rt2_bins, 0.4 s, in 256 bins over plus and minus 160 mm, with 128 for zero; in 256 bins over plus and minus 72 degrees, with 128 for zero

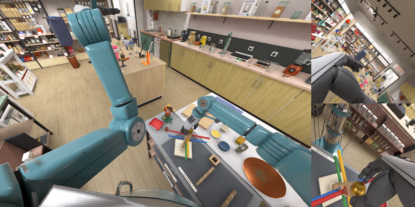R 465 -158 290, 20 -25 -95, -45 83 -31, 44, tips 15 17 124, 24 76 126, 6 76 125. L 569 267 835, 99 -15 5, -15 -99 0, 96, tips 15 12 123, 21 -106 124, 4 -106 125. Base. Camera 92 10 853, 72 9 -69, 13 -99 0

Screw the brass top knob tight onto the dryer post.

0 127 126 128 128 128 216 142 128 130 128 128 127 128 128 128 128 128 128 128 128 128 128 0 128 128 128 128 128 128 128 128 128 128 128 128
